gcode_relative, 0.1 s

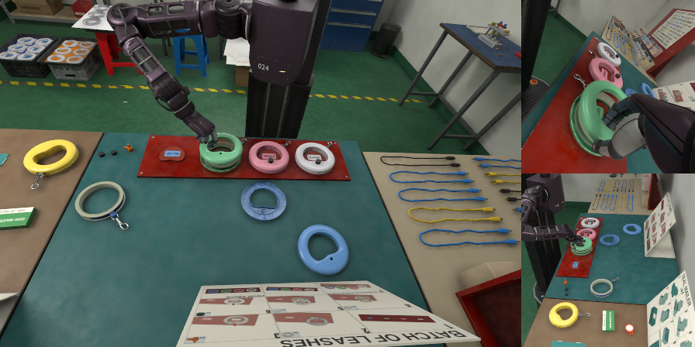R 327 -152 66, 3 0 -100, 0 100 0, 22, tips 14 20 105, 20 55 105, 5 56 105, -8 36 47, -18 35 43. Base. Camera 864 138 648, -63 -11 -77, -28 95 10

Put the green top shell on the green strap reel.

G91 G1 X0.0 Y0.2 Z-1.5 A0.0 B0.0 C0.0 S7.4
